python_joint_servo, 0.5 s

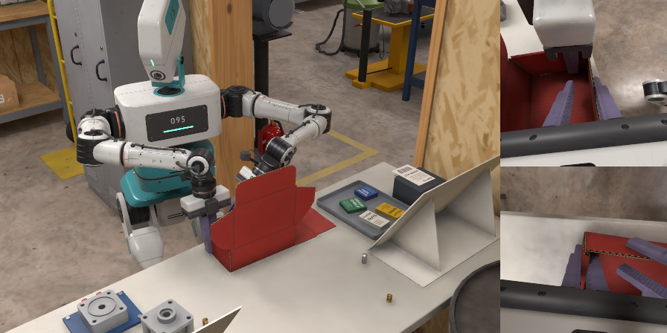R joints 104 13 -101 74 99 -82 -130, 548 -40 839, 12 2 -99, -17 99 0, 8. L joints 89 40 -84 94 110 -59 -31, 516 24 873, 11 -66 -74, -99 -16 0, 36. Torso joints 213. Base. Camera 1782 -432 1812, -81 34 -49, 39 92 -2
right.servo_j([1.808, 0.232, -1.757, 1.292, 1.736, -1.431, -2.271])
right.gripper.move(0.008)
left.servo_j([1.549, 0.695, -1.460, 1.642, 1.924, -1.024, -0.548])
left.gripper.move(0.036)
torso.move(0.213)
base.move(0.000, 0.000, 0.000)

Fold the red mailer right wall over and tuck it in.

right.servo_j([1.772, 0.220, -1.775, 1.276, 1.728, -1.415, -2.286])
right.gripper.move(0.007)
left.servo_j([1.546, 0.686, -1.460, 1.620, 1.925, -1.024, -0.556])
left.gripper.move(0.035)
torso.move(0.212)
